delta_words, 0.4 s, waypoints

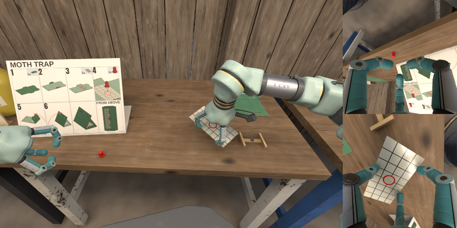R 153 427 422, 2 97 24, -77 17 -61, 90, tips 0 -58 147, 42 25 147, -45 26 147. L -339 393 294, 27 86 42, -96 25 9, 32, tips 0 24 132, 21 -12 132, -20 -12 132. Base. Camera 513, 0 64 77, 100 0 0

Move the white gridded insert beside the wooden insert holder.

R right 182 up 22 near 38 tipaway 10 cw 28 tipleft 2 close 15t500509500i499494500m502494500 L right 1 tipaway 0 close 1t500500500i500500500m500500500 B500500500
